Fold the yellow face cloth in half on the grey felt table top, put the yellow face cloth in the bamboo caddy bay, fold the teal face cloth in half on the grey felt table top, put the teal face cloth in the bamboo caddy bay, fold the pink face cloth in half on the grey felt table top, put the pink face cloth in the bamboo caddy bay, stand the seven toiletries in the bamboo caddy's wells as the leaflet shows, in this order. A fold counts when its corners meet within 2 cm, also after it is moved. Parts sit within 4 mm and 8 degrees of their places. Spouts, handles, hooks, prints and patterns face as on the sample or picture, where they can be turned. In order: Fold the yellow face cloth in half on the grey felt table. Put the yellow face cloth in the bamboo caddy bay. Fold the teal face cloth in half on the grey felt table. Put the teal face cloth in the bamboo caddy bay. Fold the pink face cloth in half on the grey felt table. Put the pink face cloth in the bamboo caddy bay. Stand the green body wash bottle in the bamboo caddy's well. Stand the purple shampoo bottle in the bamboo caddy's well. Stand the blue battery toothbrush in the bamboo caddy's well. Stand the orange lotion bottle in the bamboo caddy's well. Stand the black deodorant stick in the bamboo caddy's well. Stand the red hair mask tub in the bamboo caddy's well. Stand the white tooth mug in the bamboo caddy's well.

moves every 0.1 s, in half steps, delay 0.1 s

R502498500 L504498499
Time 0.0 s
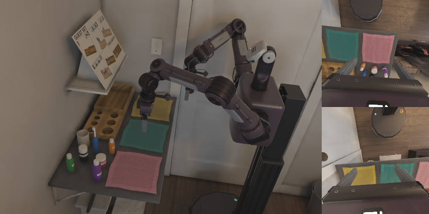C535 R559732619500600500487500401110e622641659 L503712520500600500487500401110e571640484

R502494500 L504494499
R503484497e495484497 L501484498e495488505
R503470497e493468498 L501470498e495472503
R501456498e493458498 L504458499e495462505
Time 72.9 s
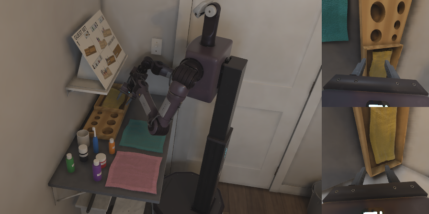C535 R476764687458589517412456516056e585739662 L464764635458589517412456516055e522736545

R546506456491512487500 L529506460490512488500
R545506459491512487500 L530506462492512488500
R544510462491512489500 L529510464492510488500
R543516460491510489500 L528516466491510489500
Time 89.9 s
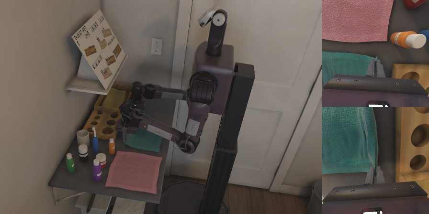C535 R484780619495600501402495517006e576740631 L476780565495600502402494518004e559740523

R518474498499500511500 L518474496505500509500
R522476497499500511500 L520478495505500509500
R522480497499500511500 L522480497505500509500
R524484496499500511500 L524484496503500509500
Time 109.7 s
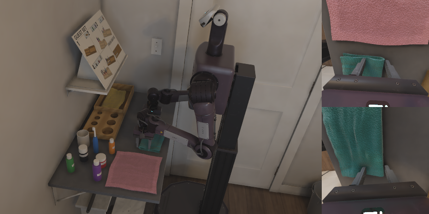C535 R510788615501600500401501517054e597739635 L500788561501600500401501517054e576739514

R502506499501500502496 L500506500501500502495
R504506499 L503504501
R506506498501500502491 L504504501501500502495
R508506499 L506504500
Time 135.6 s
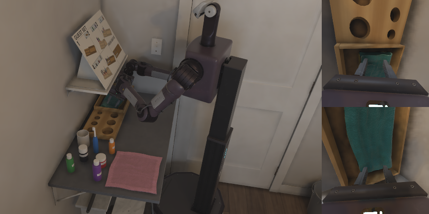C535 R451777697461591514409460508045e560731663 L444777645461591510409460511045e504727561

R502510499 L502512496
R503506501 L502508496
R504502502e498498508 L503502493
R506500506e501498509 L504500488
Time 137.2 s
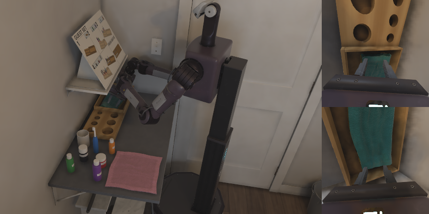C535 R454773698461591514409460508045e562732663 L446772642461591510409460511045e507729559

R506488494 L506488501
R504490495 L506492501
R503492498 L504494500
R503494498 L503494501
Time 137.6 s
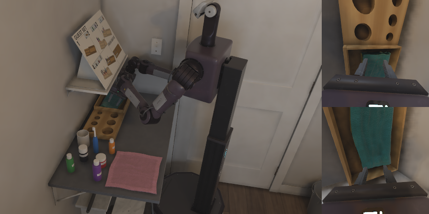C535 R454771697461591514409460508045e562733663 L447771643461591510409460511045e508730560

L503496501
hold
hold
hold
Le504502500
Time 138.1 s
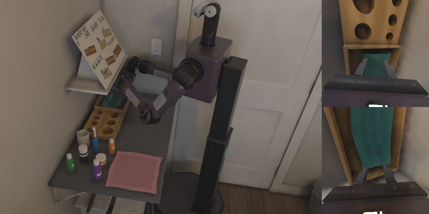C535 R455770697461591514409460508045e562733663 L447770643461591510409460511045e508730560

Le512506500
Le512506500
Le510506501
R503496498 L503496498499498503500
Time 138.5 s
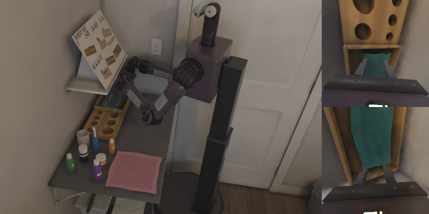C535 R455770697461591514409460508045e562733663 L447770643461592510409460511045e511731560

R507488496500500504500 L507488496499496506500
R512480492503500508500 L511478491501496509500
R522470486505500508500 L520468483500494512500
R530462481506500510500 L529464475501494513500
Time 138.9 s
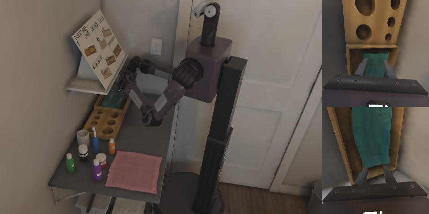C535 R457767695457589515411455507045e567735662 L450766641455589508411454508045e510731555

R537468472503500508500 L536472470501496509500
R541482467502502503500 L540484465497498502500
R544494460501504497500 L539494461495502492500
R547502454499504491500 L540502455494506483500e563526495
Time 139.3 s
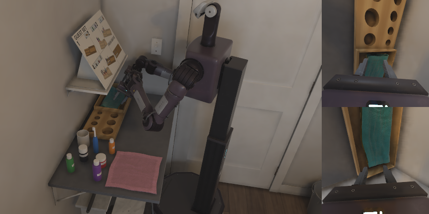C535 R466762688455587518412453507045e577738661 L458762634454588507412453507045e515734549

R547504451497508488500 L541504453494508475500e576528508
R549506447496510486500 L542504450493510474500
R549506447498510485500 L540506451494512475500
R549506447499508487503 L537506453495512482503
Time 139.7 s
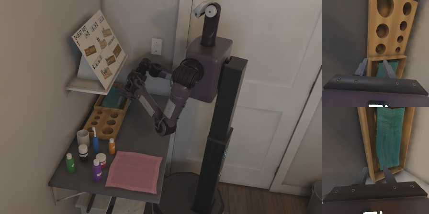C535 R476763677465592519409462514045e582738666 L466763623472596505406471516045e533739551

R549506450498508489500 L534506457498510489500
R549508450496508490505 L532508461501508497505
R549510450497508492500 L531510464502508499500
R547512451497508492503 L531512466504508500508
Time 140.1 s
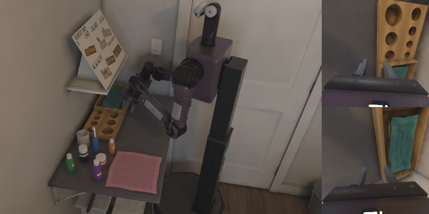C535 R487765666473594519407469521050e587738671 L473765614477597507406476523050e544740548

R548514453496508493500 L528514470506508498500
R547514454496508493500 L528514473508508497500
R541514460497506495500 L524514478508506497500
R532512468498504497500 L520512483506504498503
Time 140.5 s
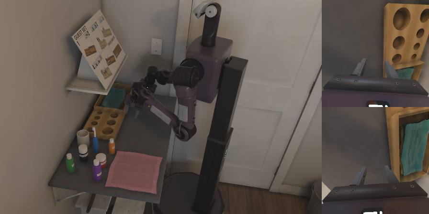C535 R497769656478596518407474527053e591737674 L479769608479597514407476527053e557739545

R525510477498502497500e514502496 L514510489504504500500
R518506484499502498503 L510506494504502500500
L506502494
R502500496
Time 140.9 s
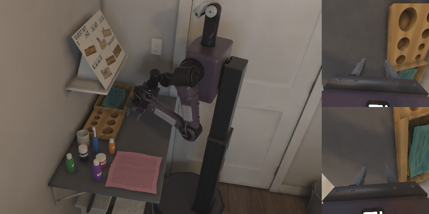C535 R500770652480596518407475528053e593737675 L481770606480596517407476528056e562738545

R502498499
R502498499
hold
hold
B500502501
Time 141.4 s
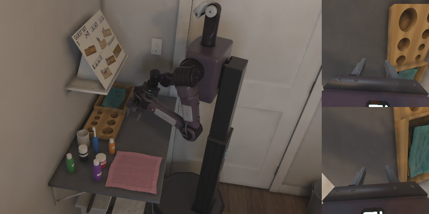C535 R500770652480596518407475528056e593737674 L481770606480596517407476528056e561738545

B498509504
B495519507
R500498493500500500500 B492529511
B490537515
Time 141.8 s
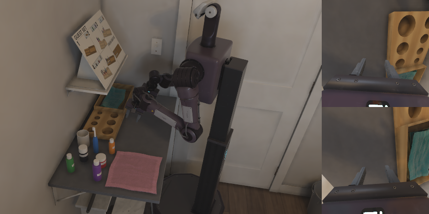C535 R498771644479596517407475527056e590737667 L480770598479596516407476526056e561738537

B489545519
B487551521
B485556523
B484559524
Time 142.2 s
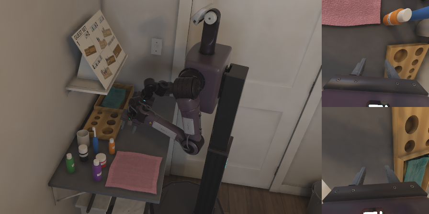C535 R490771615478596515405475521056e581737644 L475770568478596515405476520056e561738513

B484561525
B483561526
B483560525
B484558524
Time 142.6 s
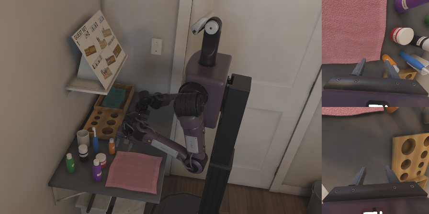C535 R485770579477596514404475513056e573737616 L473770531477596514404476512056e563738483

B486554522
B487549520
B489542518
B491535515
